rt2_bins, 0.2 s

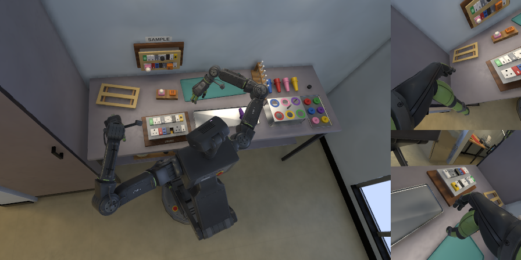R 435 -163 111, -1 0 -100, -25 97 0, 55, tips 15 12 124, 24 81 125, 6 81 125, -10 41 65, -22 39 60. L 303 358 305, 0 0 -100, -100 0 0, 96, tips 15 12 123, 21 -106 124, 4 -106 125, -13 -107 122, -28 -104 102. Base. Camera -248 322 1377, 35 -26 -90, -40 -91 11

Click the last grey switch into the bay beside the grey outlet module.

0 140 89 128 127 128 67 111 128 128 128 128 128 128 128 128 128 128 127 129 128 128 128 128 128 128 128 128 128 0 128 128 128 128 128 128 128 128 128 128 128 128 128 128 128 128 128 128
